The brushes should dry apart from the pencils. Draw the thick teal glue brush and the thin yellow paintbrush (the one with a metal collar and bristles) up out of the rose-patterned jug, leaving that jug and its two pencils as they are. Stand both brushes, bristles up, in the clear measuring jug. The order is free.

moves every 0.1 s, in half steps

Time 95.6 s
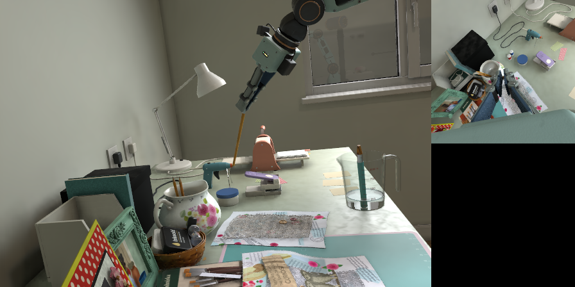C512 R518536513447575540567507574007e639473466

R576500525486532486500
R578500525488532486500
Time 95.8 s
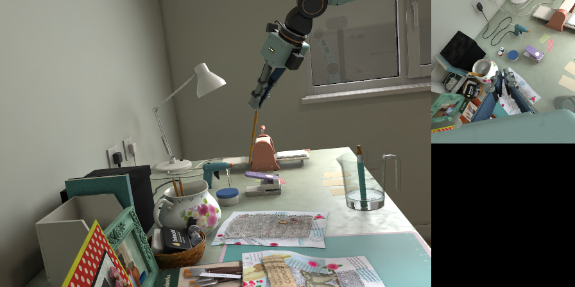C512 R526535515456579542575508565007e642472466

R576500525488532484500
R575500527488534484500
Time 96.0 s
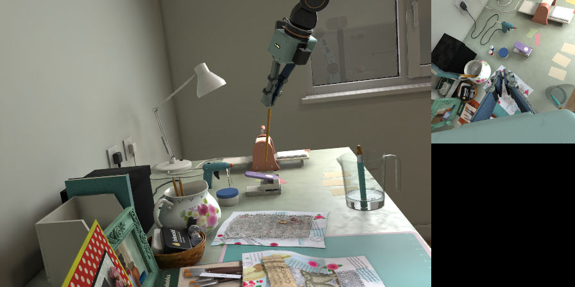C512 R535535518465583543583506555007e644472466

R575500527488532486500
R578500525486532486500
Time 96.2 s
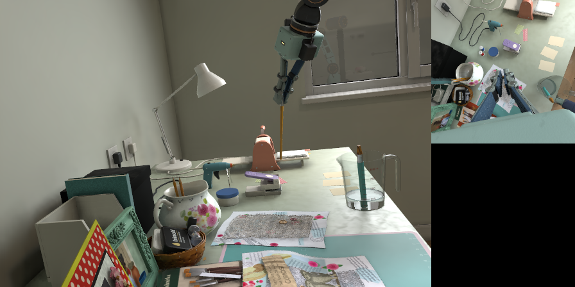C512 R543535521474587542590505544007e645471466

R578500525486532486500
R574500525488532486500
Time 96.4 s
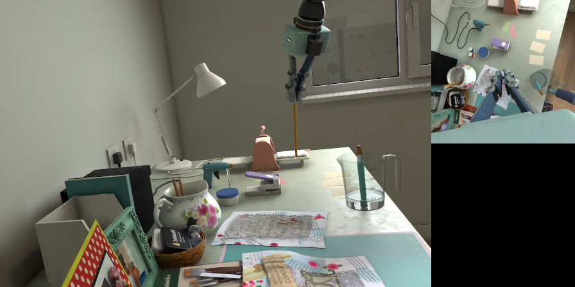C512 R551535523483590540594503533007e646471467

R576498525488532484500
R578498525488532484500
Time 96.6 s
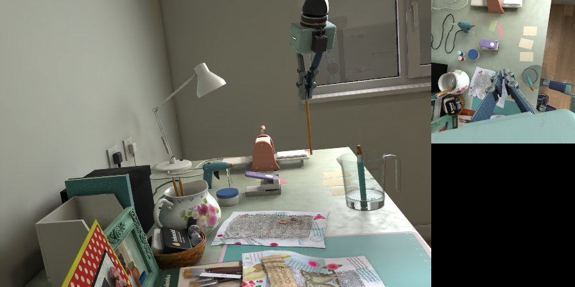C512 R560534526493592537598499521007e647471468

R576498523488532486500
R576498523486532486500
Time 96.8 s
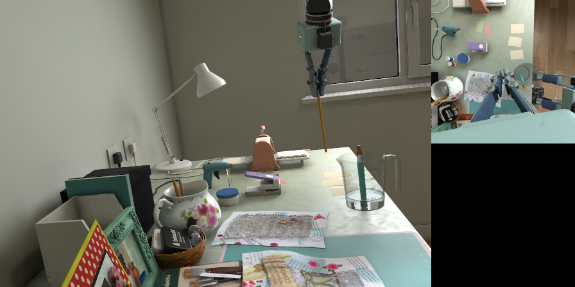C512 R569534529502594533599495509007e647471468

R576498525486530486500
R570498524488528486500
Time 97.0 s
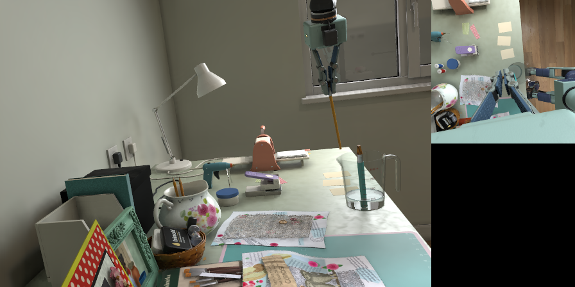C512 R577534531509596527600491499007e647471470

R562498520491526489500
R545500513493520491500
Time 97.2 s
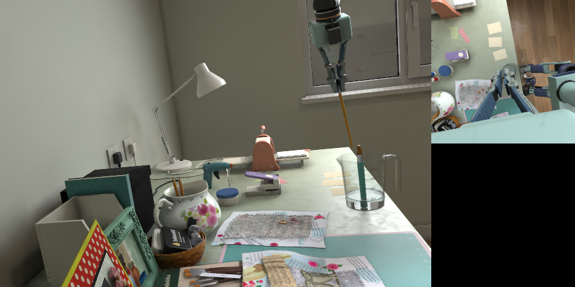C512 R583533533515596523599487490007e647471471

R527500507495512493500
R511500505
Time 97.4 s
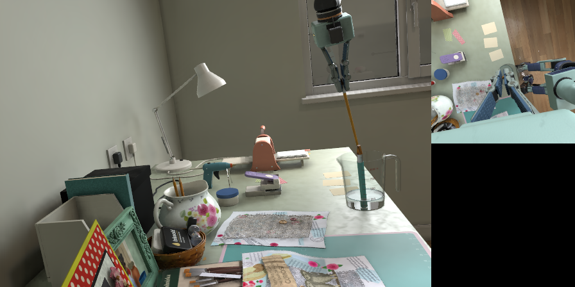C512 R586533534518596521598484486007e647471471

hold
R500500500
hold
